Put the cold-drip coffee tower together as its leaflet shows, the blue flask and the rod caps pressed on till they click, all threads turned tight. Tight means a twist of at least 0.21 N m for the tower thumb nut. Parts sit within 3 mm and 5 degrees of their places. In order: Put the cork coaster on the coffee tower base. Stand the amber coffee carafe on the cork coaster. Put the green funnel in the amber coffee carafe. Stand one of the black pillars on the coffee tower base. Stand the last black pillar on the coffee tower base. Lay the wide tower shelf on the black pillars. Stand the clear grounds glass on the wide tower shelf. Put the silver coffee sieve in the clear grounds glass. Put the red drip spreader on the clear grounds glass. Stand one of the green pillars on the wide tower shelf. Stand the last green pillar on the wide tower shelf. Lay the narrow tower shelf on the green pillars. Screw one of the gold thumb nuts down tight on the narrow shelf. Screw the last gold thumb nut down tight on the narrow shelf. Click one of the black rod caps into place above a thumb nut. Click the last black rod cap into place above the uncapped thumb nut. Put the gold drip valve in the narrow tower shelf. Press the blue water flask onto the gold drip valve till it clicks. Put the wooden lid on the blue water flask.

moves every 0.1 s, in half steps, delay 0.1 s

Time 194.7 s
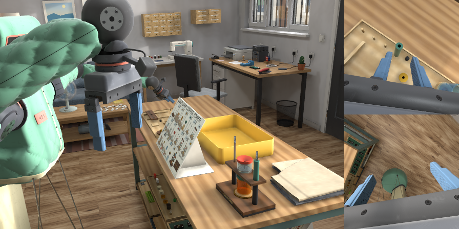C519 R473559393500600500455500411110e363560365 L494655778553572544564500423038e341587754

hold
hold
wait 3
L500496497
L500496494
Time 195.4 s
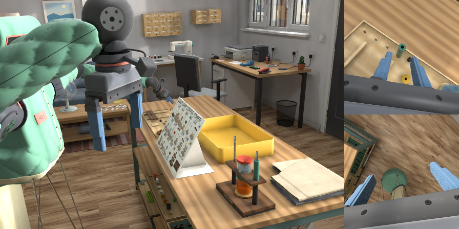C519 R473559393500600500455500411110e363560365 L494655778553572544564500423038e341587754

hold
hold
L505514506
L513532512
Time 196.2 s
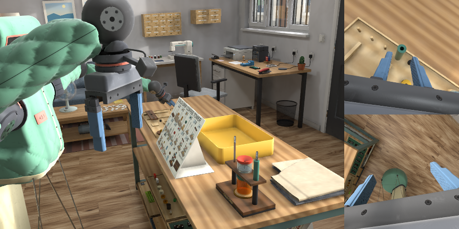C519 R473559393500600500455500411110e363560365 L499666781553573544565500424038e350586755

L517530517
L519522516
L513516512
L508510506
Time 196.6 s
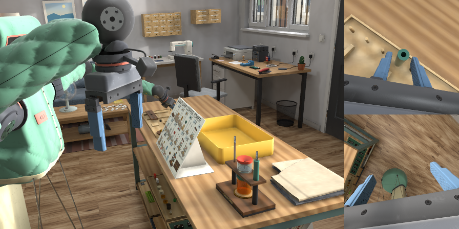C519 R473559393500600500455500411110e363560365 L503673785553573544565500424038e357585755

L503502503
hold
hold
L499496498500500500462
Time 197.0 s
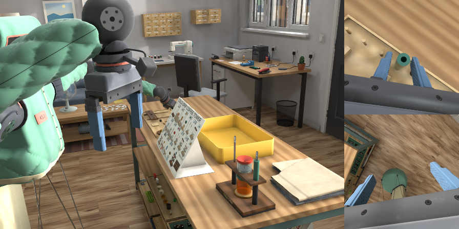C519 R473559393500600500455500411110e363560365 L504674786553573544565500424038e358585754

hold
hold
hold
L497494497
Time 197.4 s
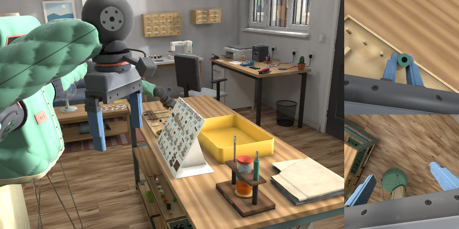C519 R473559393500600500455500411110e363560365 L504674786552573544565500424018e358585754

L497482497
L499468498
L497466500
L499470498
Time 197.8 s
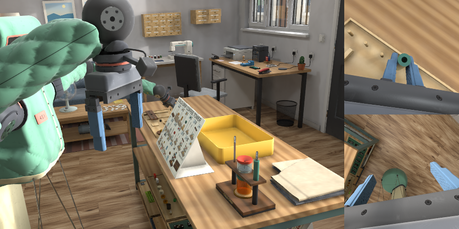C519 R473559393500600500455500411110e363560365 L504670786552573544565500424018e356585755

L499482498
hold
hold
hold
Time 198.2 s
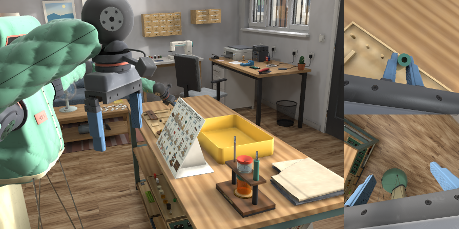C519 R473559393500600500455500411110e363560365 L504668786553573544565500424018e356585755

hold
hold
L500474484
L506452466
L512440440
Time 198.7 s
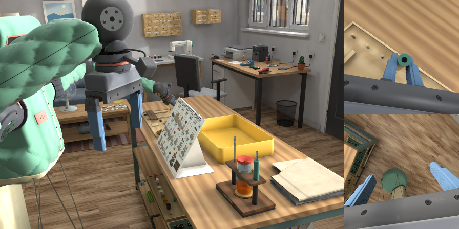C519 R473559393500600500455500411110e363560365 L504665784553573544565500424018e355585755

L518440422500502500500
L522438408500506500500
L522442405500508500500
L520444407500510500500
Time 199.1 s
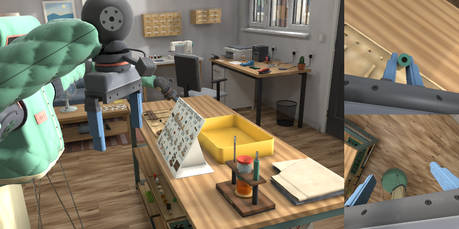C519 R473559393500600500455500411110e363560365 L508652767554573543563500422018e356584755

L520444407500512500500
L520444407500512500500
L523442404500512500500
L523442407500512500500
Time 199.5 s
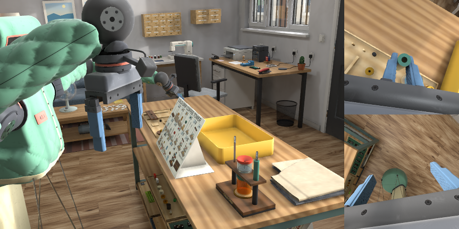C519 R473559393500600500455500411110e363560365 L513641747557573539556500417018e361583754

L522444405500512500500
Re508494504 L522444405500512500500e546482495
L520446407500512500500
L523440394499514498500
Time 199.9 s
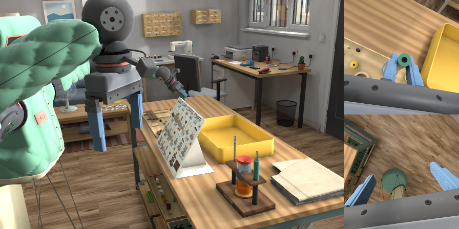C519 R473559393500600500455500411110e363560365 L518630728560573534549500413018e368580753

L523452397500514500500
L522468400500514500500
L524474393500514500500e568474484
L524480396500514500500e571470482
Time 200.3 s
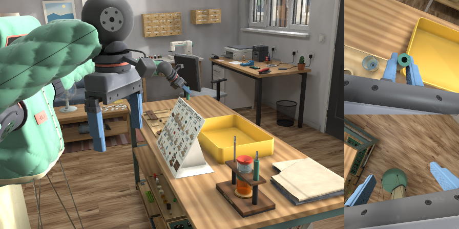C519 R473559393500600500455500411110e363560365 L524621704563572527539500408018e380576751

L524480393500514500500
L521482395498514501500
L523482394497514500500
L524480393499514498500
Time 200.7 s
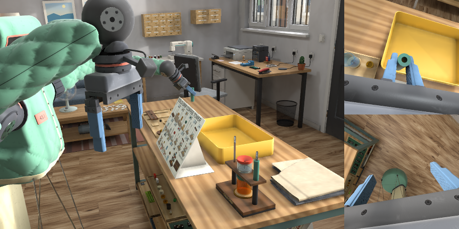C519 R473559393500600500455500411110e363560365 L529617681565573520530500404018e395571746

L523480394500514500500e582474464
L521482395500514500500e580470461
L523484394499514498500e580474458
L523488394499514498500e580480456
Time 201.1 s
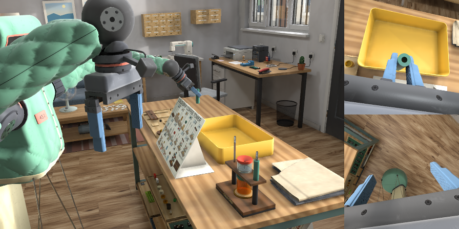C519 R473560392500600500455500411110e363560365 L535614658567573514520500402018e411566739

L523488394500514500500e584476447
L523492394500514500500
L523492394500514500500
L523492397500514500500
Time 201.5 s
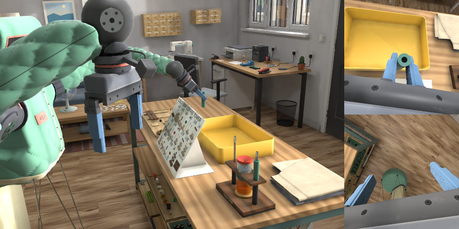C519 R473559392500600500455500411110e363560365 L541612634568573507510500400018e427561729

L522492393499516498500e578486437
L521492395497514500500e573484435
L523492394498514501500e575486428
L523494394500514500500e574490424
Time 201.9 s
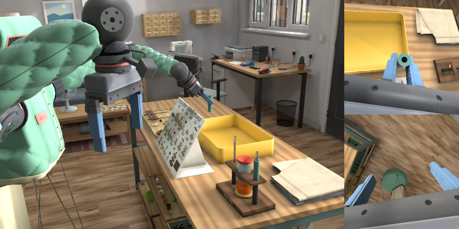C519 R473559392500600500455500411110e363560365 L546611611568573499499500400018e442558715

L522492393499514498500
L522492393499514498500
L521492395500514500500
L521492395500514500500e561494417
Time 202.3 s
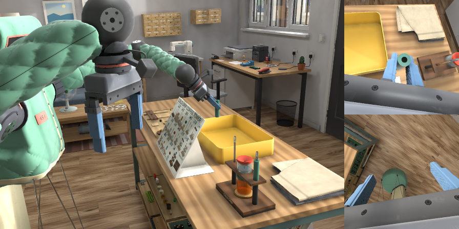C519 R473559392500600500455500411110e363560365 L552611587568573492489500401018e455556700

L521490395499512498500e558494414
L521490395499510498500e557500410
L523492397e554502407
L519496408e549504409
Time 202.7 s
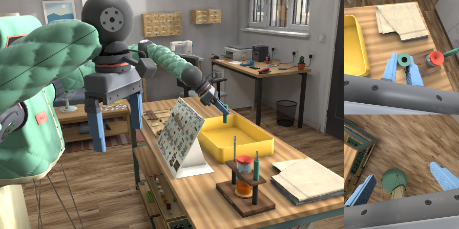C519 R473559392500600500455500411110e363560365 L557609564567573486481500402018e466554682

L517496418e543504414
L512502443
L507506462499502498500
L503510479
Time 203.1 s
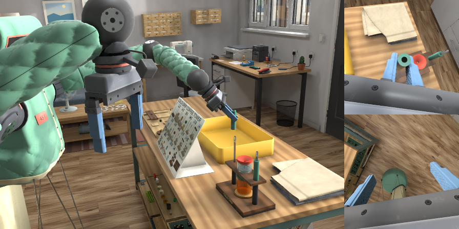C519 R473560392500600500455500411110e363560365 L561610547567573486481500402018e472554670

L500510487
hold
hold
hold
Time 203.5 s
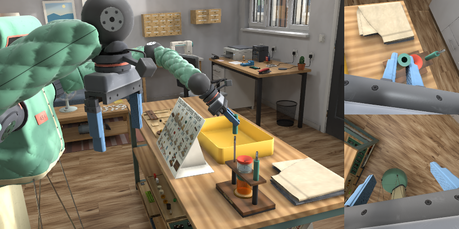C519 R473559392500600500455500411110e363560365 L561612545567573486480499402018e473555668

hold
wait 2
L498498504
L497498505
hold
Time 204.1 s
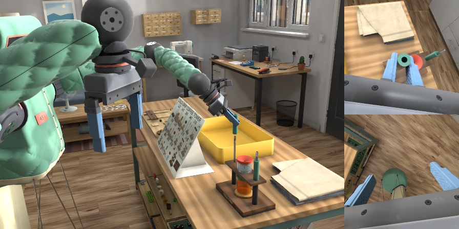C519 R473559392500600500455500411110e363560365 L561612545567573486480499402018e473555668

hold
L498502504
L497510505
L497512505
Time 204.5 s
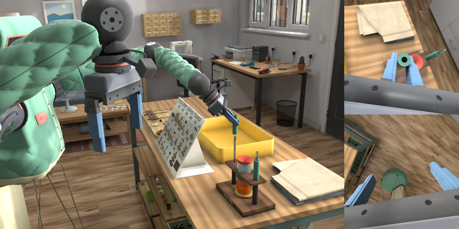C519 R473559392500600500455500411110e363560365 L561614545567573486480499402018e473556669

L497510503
L498510501
L498512501
L497518503
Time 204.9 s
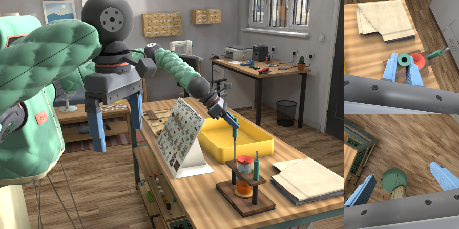C519 R473559392500600500455500411110e363560365 L561617545567573485480499402018e473558669

L497524503
L497524503
L497520503
L497514503
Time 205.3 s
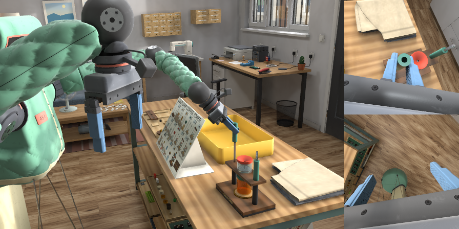C519 R473559392500600500455500411110e363560365 L561622545567573485480499402018e474561668

L497508503
L498508504
hold
hold
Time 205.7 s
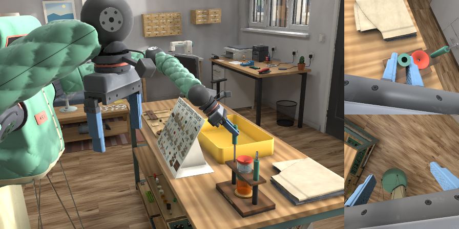C519 R473560392500600500455500411110e363560365 L561624545567572485480499402018e474562668

hold
L497514503
L497536503
L497554503
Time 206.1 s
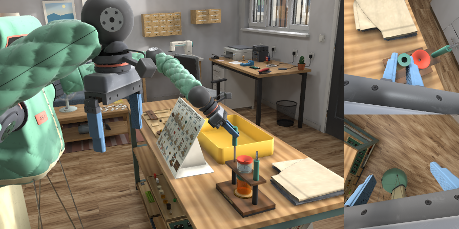C519 R473559392500600500455500411110e363560365 L561628545567572485480499402018e474564668

L497560503
L497556503
L495546504
L495530504
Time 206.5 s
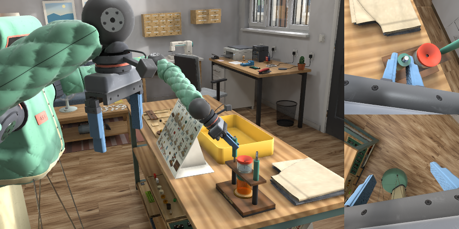C519 R473559392500600500455500411110e363560365 L561640545567573485480499402018e475571667

L495520504
L497514503e507510484
L497510503
L497504503
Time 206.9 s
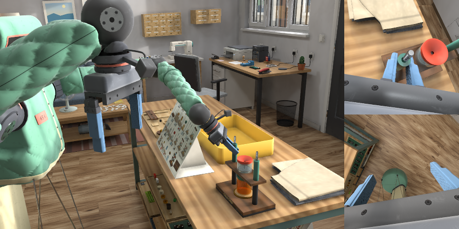C519 R473559392500600500455500411110e363559365 L561644545567572486480499402018e476572667

hold
hold
L495498504500500500512
hold
hold
